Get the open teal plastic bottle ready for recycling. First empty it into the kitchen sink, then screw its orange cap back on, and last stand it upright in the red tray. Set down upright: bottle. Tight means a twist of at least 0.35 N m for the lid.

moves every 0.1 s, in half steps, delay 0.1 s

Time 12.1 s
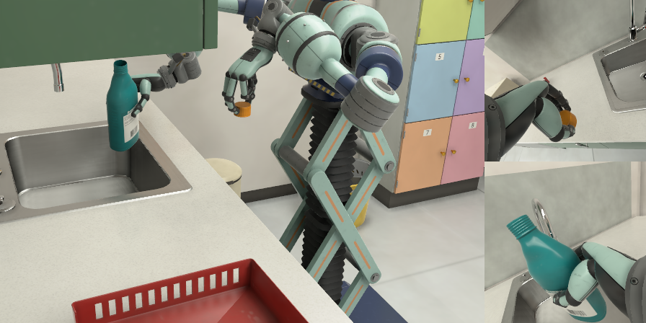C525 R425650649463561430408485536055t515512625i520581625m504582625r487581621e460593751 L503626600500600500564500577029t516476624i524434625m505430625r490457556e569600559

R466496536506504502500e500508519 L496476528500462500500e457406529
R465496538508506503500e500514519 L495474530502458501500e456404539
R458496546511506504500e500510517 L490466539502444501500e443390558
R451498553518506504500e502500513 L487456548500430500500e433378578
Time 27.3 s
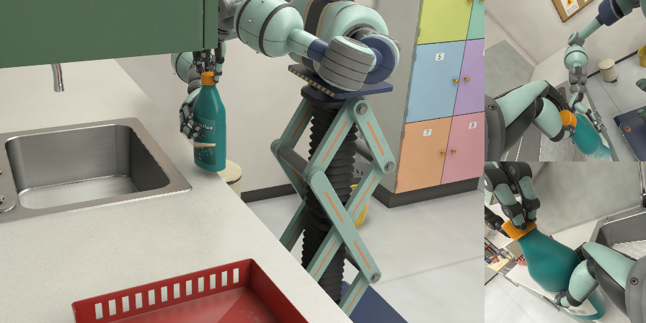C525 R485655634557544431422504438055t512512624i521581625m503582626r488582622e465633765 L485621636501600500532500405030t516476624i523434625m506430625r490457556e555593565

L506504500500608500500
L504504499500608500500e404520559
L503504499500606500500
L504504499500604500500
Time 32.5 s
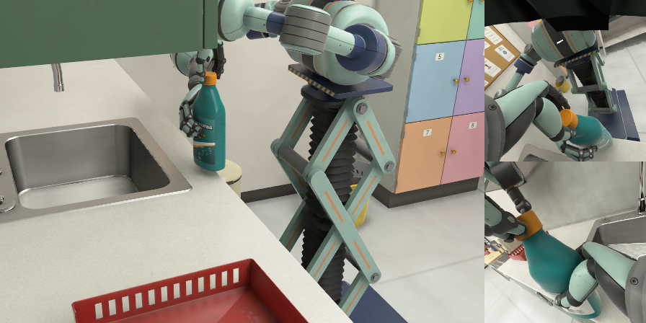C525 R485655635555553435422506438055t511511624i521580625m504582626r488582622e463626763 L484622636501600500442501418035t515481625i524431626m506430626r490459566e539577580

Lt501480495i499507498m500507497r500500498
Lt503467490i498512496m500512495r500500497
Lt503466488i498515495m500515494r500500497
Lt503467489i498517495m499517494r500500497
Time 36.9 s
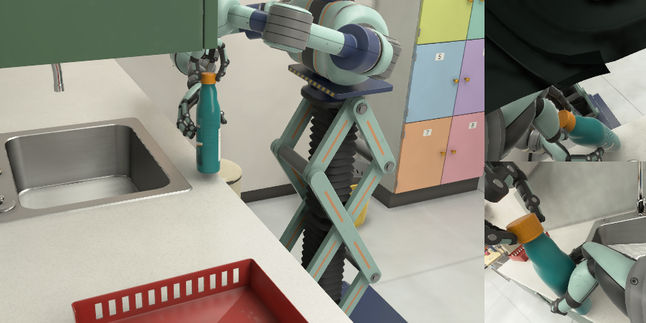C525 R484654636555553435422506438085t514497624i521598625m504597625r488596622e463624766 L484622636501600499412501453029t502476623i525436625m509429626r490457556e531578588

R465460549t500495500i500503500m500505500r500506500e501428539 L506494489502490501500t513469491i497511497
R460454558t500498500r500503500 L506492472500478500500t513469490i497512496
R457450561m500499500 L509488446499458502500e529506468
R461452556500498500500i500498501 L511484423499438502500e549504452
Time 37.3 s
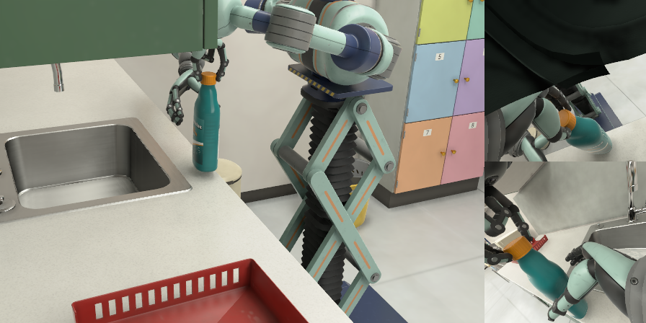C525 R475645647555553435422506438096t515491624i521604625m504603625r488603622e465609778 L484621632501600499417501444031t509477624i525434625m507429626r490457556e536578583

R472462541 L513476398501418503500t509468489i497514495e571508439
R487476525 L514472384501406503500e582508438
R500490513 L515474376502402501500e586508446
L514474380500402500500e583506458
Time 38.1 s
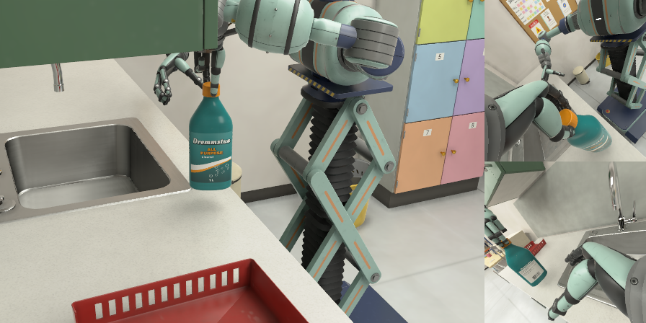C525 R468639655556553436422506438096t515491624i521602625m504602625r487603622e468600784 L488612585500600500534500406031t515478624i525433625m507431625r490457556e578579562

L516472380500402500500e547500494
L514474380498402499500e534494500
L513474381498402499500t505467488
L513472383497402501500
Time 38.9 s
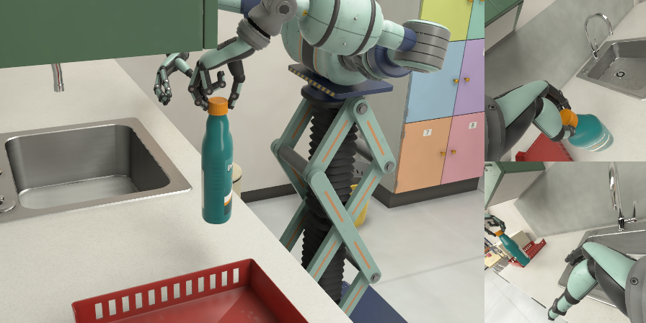C525 R468639655556553436422506438096t515491624i521602625m504602625r487603622e468600784 L493604532499600500597501524031t516477624i525432625m507431625r490457556e595579561

L521496395495426502500e457496501
L520498397495430502500e447488504
L519498396494432504500e437490505
L519496401494434504500e426492505
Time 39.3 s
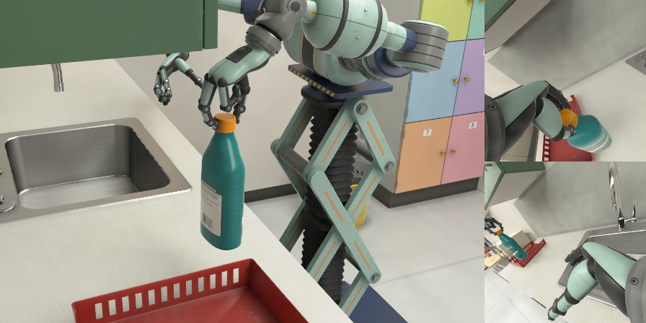C525 R468639655556553436422506438096t515491624i521602625m504602625r487603622e468600784 L496604511497600498576504565031t517477624i525432625m507430625r490457556e592578561

L519498413494440504500
L515498429495448502500
L511498453497464503500
L507496475497478501500
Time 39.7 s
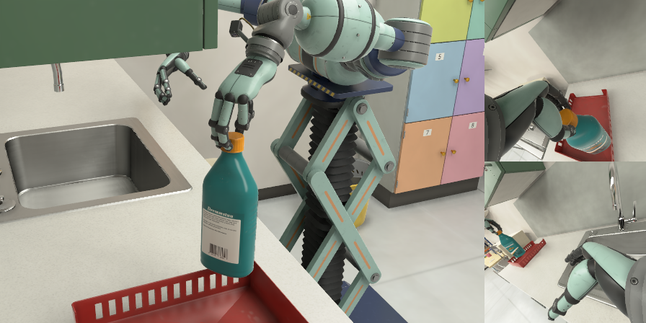C525 R468639655555553436422506438096t515491624i521602625m504602625r487603622e468600784 L499604492495600494543508590031t517477624i525432625m507431625r490457556e583577561

L505496493
hold
L504496506498500499500
hold
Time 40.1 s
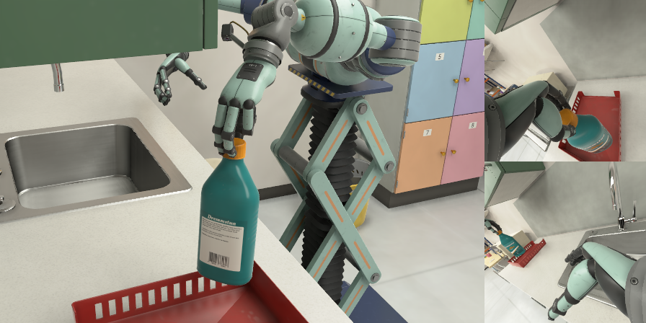C525 R468639655556553436422506438096t515491624i521602625m504602625r487603622e468600784 L499604490495600493538508592031t517477624i525432625m507431625r490457556e582577562

L504498506
L504506501
L504516495501500498500
L502532488503500497500
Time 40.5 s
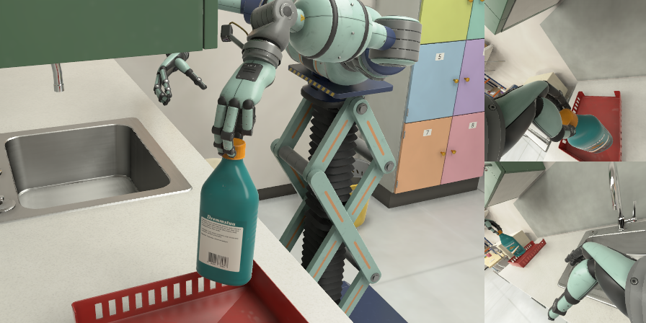C525 R468639655556553436422506438096t515491624i521602625m504602625r487603622e468600784 L498605489496600492538509592031t517477624i525432625m507431625r490457556e581578561

L500546483504500495500
L498556482504500495500
L496560488504500495500
L499554496
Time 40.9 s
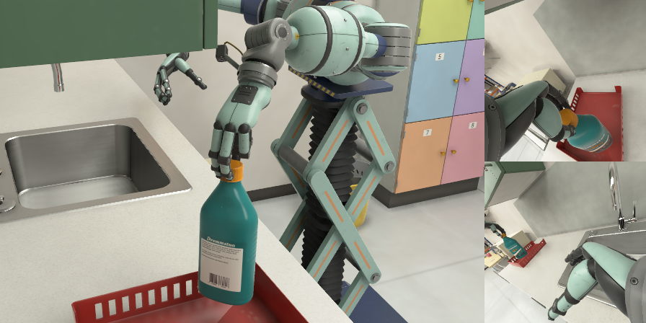C525 R468639655556553436422506438096t515491624i521602625m504602625r487603622e468600784 L497616485499600496538504592031t517477624i525432625m507431625r490457556e575582561

L502542501501500498500
L505528504
L506516506e457510506
L506510506t502468489i497516495e461504509
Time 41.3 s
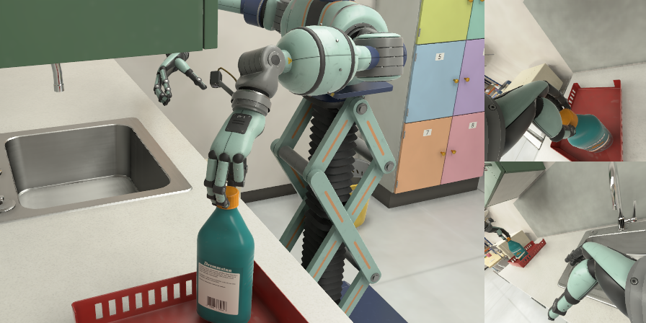C525 R468639655556553436422506438096t515491624i521602625m504602625r487603622e468600784 L496625484501600497538503592031t517477624i525432625m507431625r490457556e574585560

L506502506
hold
L507504505
hold
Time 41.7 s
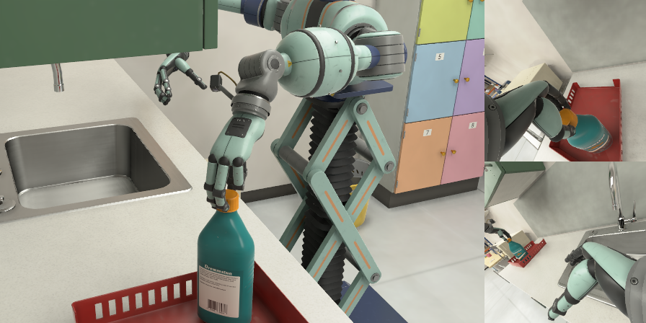C525 R468639655556553436422506438096t515491624i521602625m504602625r487603622e468600784 L496625484500600497538503592031t516477624i525432625m507430625r490457556e574584560

hold
Lt502475493i498512497m500513495
Lt501491498i499504499m500505498
Lt500501500i500499500m500499500
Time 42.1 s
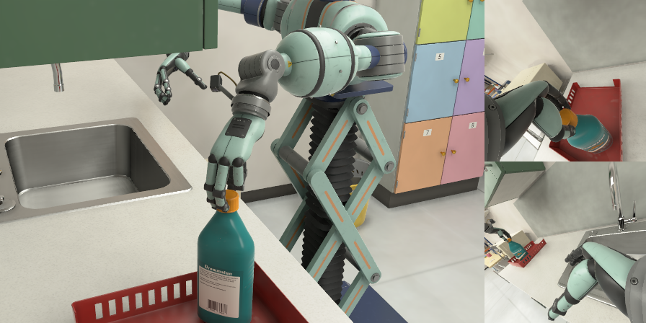C525 R468639655556553436422506438096t515491624i521602625m504602625r487603622e468600784 L496625484500600497538503592031t516477624i525432625m507430625r490457556e574584560

hold
hold
Lt500500499i500499500m500499500
Lt500502500i500497500m500497500
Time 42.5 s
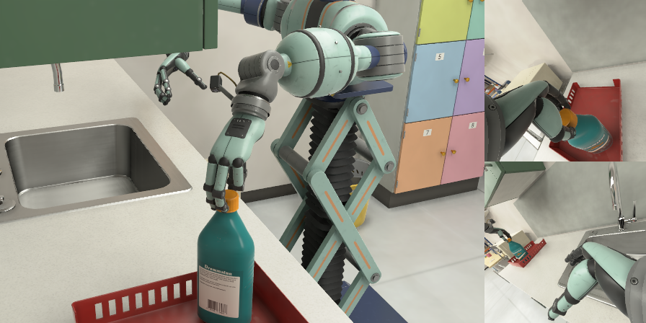C525 R468639655556553436422506438096t515491624i521602625m504602625r487603622e468600784 L496626484500600497538503592036t516480624i525430625m507428626r490457556e574585560

Lt500506500i499493500m500493500r500501503
Lt500508501i499491500m500490500r500501505
Lt499509500i499490500m500490500r500501505
Li500492500r500501505
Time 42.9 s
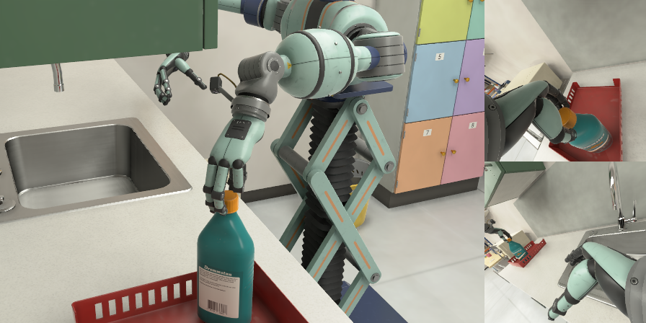C525 R468639655556553436422506438096t515491624i521602625m504602625r487603622e468600784 L496626484501600497538503592050t516486625i524422625m507420626r490458560e574585560

Lr500501504
Lr500502504
hold
hold
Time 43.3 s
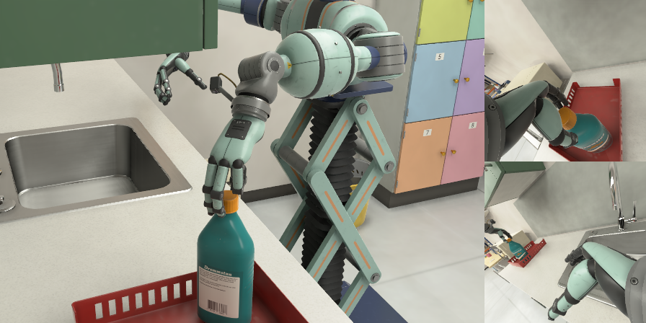C525 R468639655556553436422506438096t515491624i521602625m504602625r487603622e468600784 L496626484501600497538503592060t515490624i524416625m507415626r490460565e574585560

L508490507
L508476507
L509458510
L510446514
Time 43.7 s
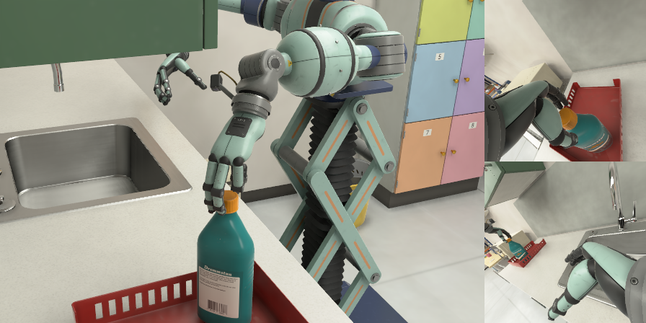C525 R468639655556553436422506438096t515491624i521602625m504602625r487603622e468600784 L496623484501600497538503592060t515491624i524416625m507415626r490460566e574583561

L520446528497500503500
L529458544492500504500
L538472559490500505500e557506491
L540482566488500509500
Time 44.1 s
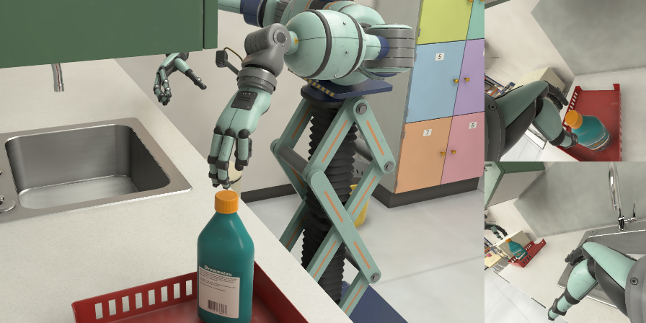C525 R468639655556553436422506438096t515491624i521602625m504602625r487603622e468600784 L499613490499600493538507592060t515491624i524416625m507415626r490460566e586581560

L542488571488500509500
L545492576487500508500
L543492575487500506500
L535494557492500505500
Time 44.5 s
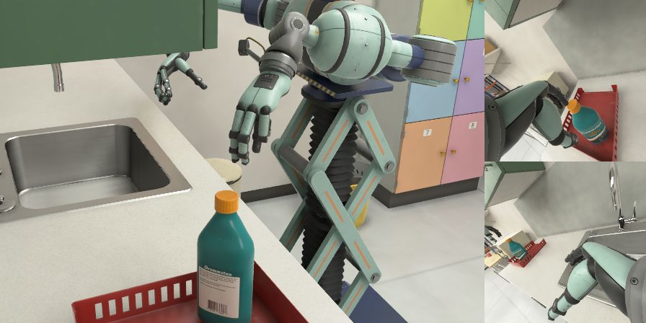C525 R468639655556553436422506438096t515491624i521602625m504602625r487603622e468600784 L508611504492598482537520591060t515491624i524416625m507415626r490460566e604589558

L522496533497500503500
L512498515
hold
hold
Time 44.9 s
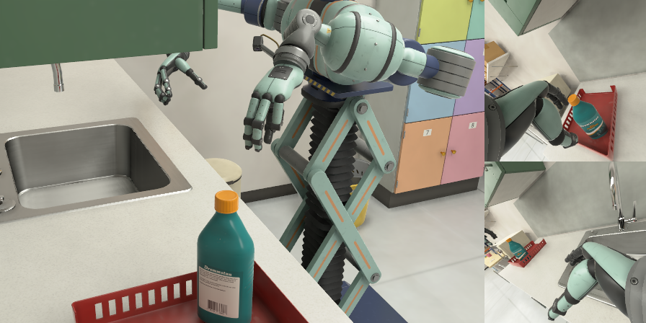C525 R468639655556553436422506438096t515491624i521602625m504602625r487603622e468600784 L511610510490597479536523590060t515491624i524416625m507415626r490460566e608592559

hold
hold
hold
hold
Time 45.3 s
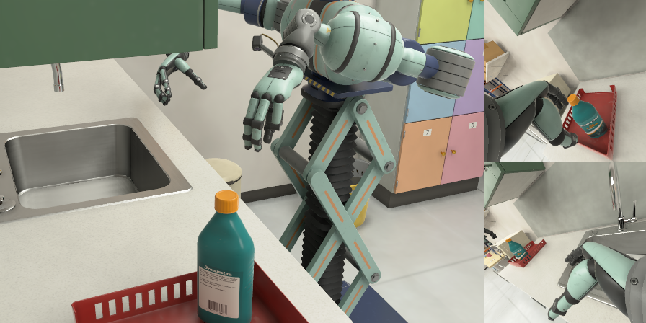C525 R468639655556553436422506438096t515491624i521602625m504602625r487603622e468600784 L511610510490597479536523590060t515491624i524416625m507415626r490460566e608592559

hold
hold
hold
hold
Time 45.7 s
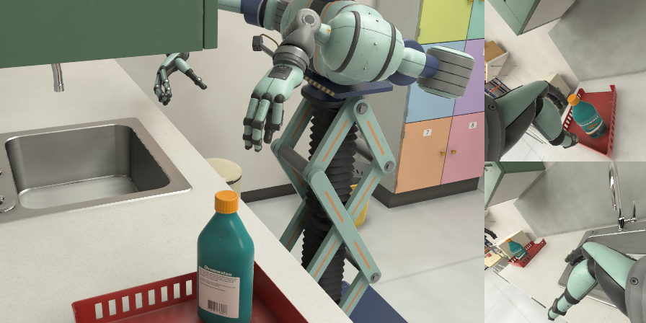C525 R468639655556553436422506438096t515491624i521602625m504602625r487603622e468600784 L511610510490597479536523590060t515491624i524416625m507415626r490460566e608592559

hold
hold
hold
hold
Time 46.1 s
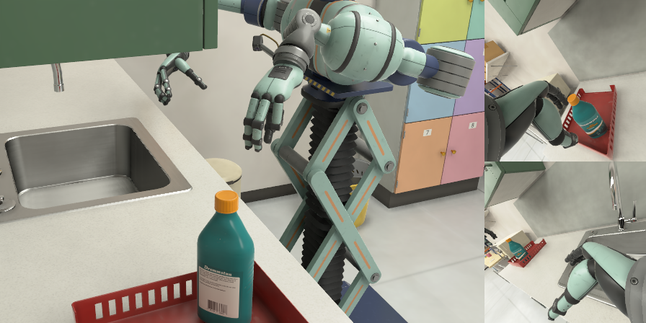C525 R468639655556553436422506438096t515491624i521602625m504602625r487603622e468600784 L511610510490597479536523590060t515491624i524416625m507415626r490460566e608592559

hold
hold
hold
hold
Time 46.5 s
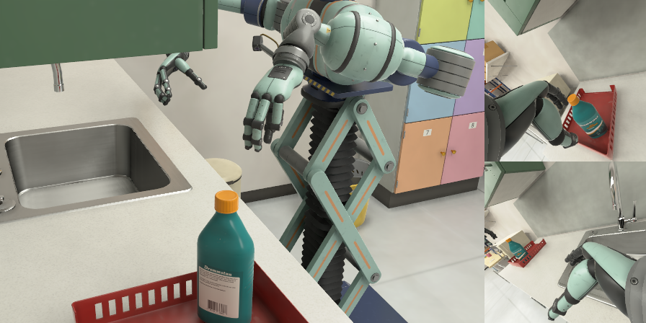C525 R468639655556553436422506438096t515491624i521602625m504602625r487603622e468600784 L511610510490597479536523590060t515491624i524416625m507415626r490460566e608592559

done
